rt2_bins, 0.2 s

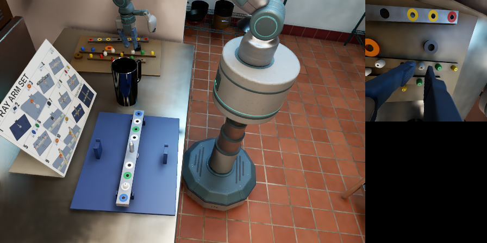R 603 -114 963, -16 0 -99, -99 -1 16, 25. Base. Camera 266 1017 1777, 2 -65 -76, -98 -15 10

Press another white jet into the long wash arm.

0 127 128 118 128 128 128 184 128 128 128
